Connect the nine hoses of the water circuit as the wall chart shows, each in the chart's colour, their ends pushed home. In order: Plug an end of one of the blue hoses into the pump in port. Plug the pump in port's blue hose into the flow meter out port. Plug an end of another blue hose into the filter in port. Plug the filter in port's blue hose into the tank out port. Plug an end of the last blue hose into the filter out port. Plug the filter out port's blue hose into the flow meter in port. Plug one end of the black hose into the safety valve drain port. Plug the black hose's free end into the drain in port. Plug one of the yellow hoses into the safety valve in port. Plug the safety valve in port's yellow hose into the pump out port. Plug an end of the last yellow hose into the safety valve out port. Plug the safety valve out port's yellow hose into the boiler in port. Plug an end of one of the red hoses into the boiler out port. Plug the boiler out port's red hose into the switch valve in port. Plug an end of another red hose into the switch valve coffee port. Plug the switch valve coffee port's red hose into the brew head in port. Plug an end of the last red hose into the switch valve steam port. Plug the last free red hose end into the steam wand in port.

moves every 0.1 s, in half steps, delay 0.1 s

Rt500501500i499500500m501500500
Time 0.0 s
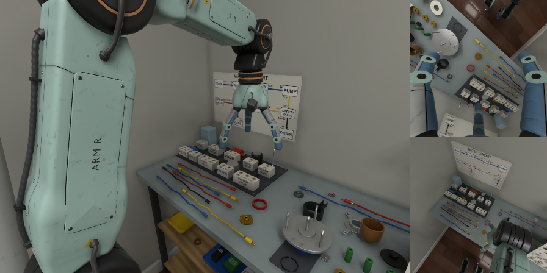C522 R526557387499600501421499562142t500418647i571541647m429541647e469482321

R499510499500504500500t500512500i490494500m510494500
R497526494500508500500
R495550489500516500500t500511500i491495500m509495500
R489576483500524500500t500507499i491495499m509495499
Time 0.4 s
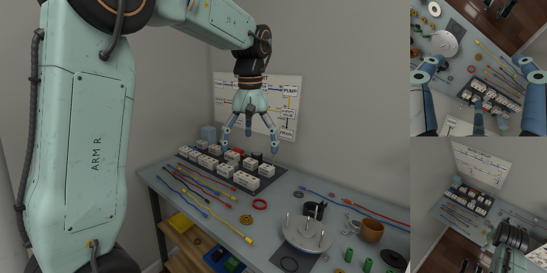C522 R525561386499600501424499565126t500429647i562535647m438535647e469482321

R486594480500530500500t500506500i491495500m509495500
R487602477500534500500t500505500i491495500m509495500
R485602476499534499500t500506500i490494500m510494500
R487596477499532499500t500507500i490494500m510494500
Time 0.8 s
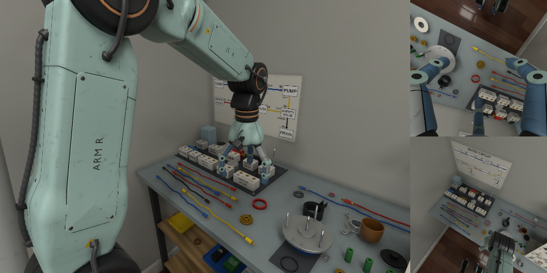C522 R523582381499600500442499581107t500436647i552530647m448530647e470482321

R489578483500526500500t500508500i490494500m510494500
R493556487500518500500t500508500i490494500m510494500
R496530493501510499500t500508500i490494500m510494500
R497510497t500508500i490494500m510494500
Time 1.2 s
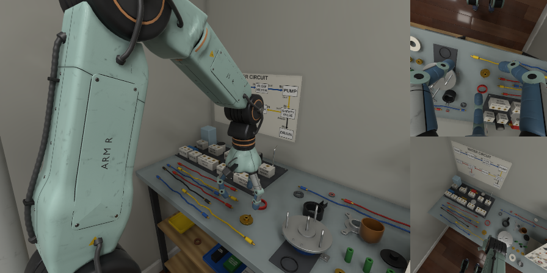C522 R521597378500600500456500590082t500446647i540523647m460523647e473483325

Rt500508500i489494500m511494500
Rt500511500i489494500m511494500
Rt500512500i489494500m511494500
Rt500512500i489494500m511494500
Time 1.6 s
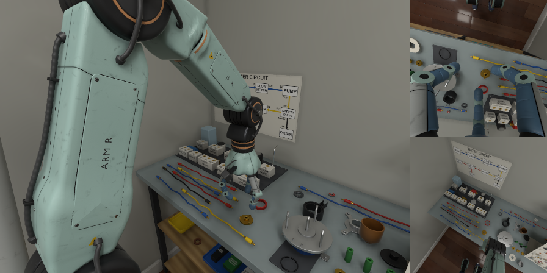C522 R520598377500600500457500590056t500457647i528516647m472516647e473483325

Rt500512500i489494500m511494500 B501502499
Rt500513500i495497500m505497500 B502505499
Rt500513500i495497500m505497500 B504509498
Ri498499499m502499499 B506513496
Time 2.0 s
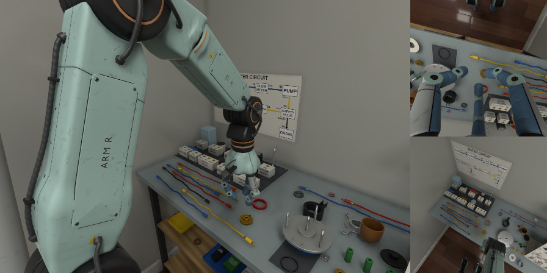C522 R520598378500600500457500590031t500472647i518511647m482511647e472483326

Rt500505498i491494496m509494496 B507517495
Rt500504500i499499500m501499500 B509520494
Rt500507497i492495496m508495496 B510523494
Rt500513495i486492492m514492492 B512526493
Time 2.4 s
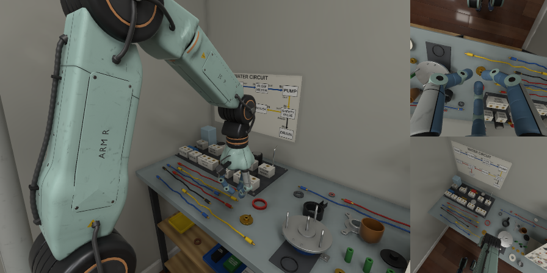C522 R517598385500600500459500591018t500480646i513507646m487507646e469483332

Rt500500501i503502501m497502501 B513528492
B514531491
B515533491
Rt500498501 B516535490
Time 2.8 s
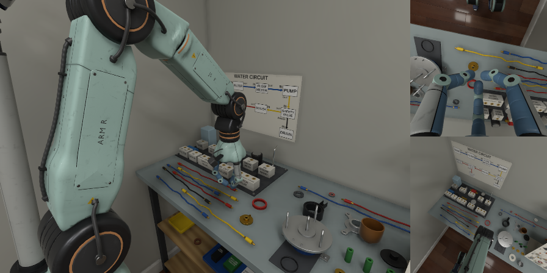C522 R513598396500600500461500592016t500483646i513507645m487507645e464483343

B516537490
B517538490
B517538489
B517538489
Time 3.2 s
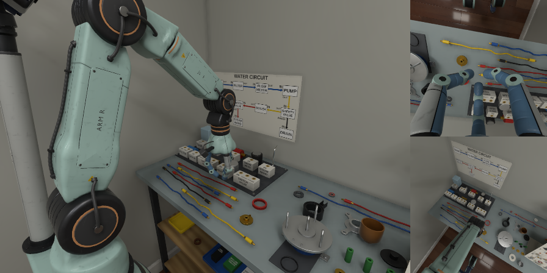C522 R507598410500600500464500593021t500482647i516509646m484509646e457483359

B517538489
B517538490
B517537490
B516536490
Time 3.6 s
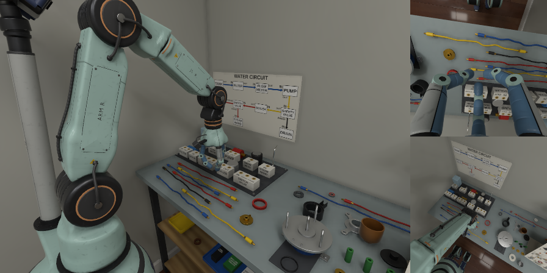C522 R502598424500600500467500594021t500482647i516509646m484509646e450483375

B516534490
B515533491
B514531491
B512528492
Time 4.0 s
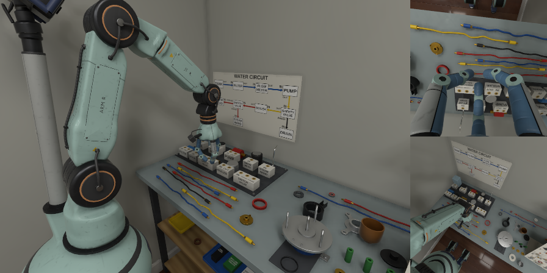C522 R499598438500600500469500595021t500482647i516509646m484509646e445483390

B511525493
B510522494
B509519494
B507516495
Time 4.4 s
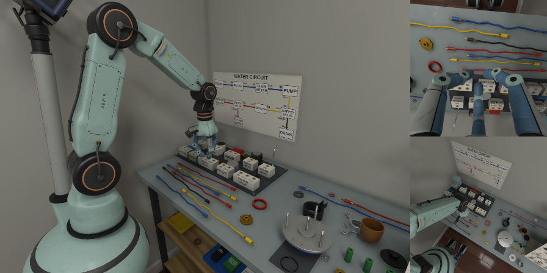C522 R496598447500600500471500596021t500482647i516509646m484509646e441483401

B505512497
B504509498
B502505499
hold
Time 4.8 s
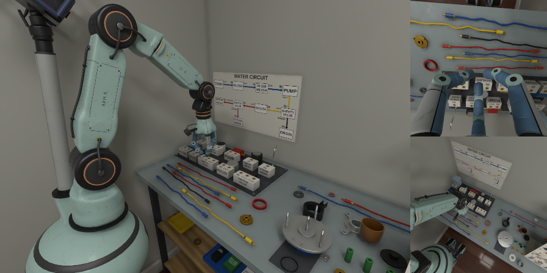C522 R495598451500600500472500596021t500482647i516509646m484509646e439483407

hold
R501516498
R503536502500502500500
R505564504499504502500
